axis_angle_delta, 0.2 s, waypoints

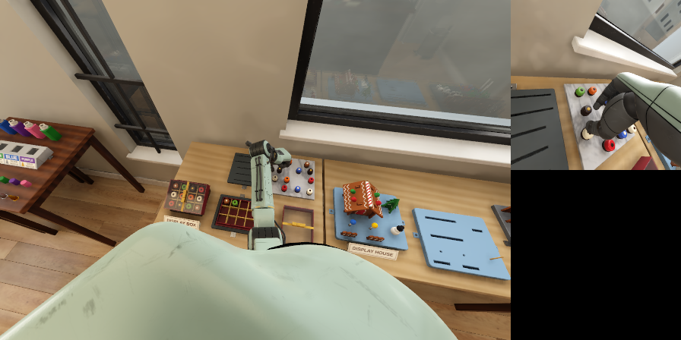R 569 372 88, -1 0 -100, 98 -19 -1, 16, tips 19 32 149, 20 82 151, 8 52 89, -14 48 79. Base. Head 44 56. Camera 81 50 915, 40 39 -83, 69 -72 0

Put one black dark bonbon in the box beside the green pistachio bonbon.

position: 2.8 -0.2 -1.4; rotation: 0.38 -0.92 -0.01 0.5; gripper: 1.6; thumb: 0.0 0.0 0.0; index: 0.0 0.0 0.0; middle: 0.0 0.0 0.0; ring: 0.0 0.0 0.0
base: 0.0 0.0 0.0
head: -0.2 0.0
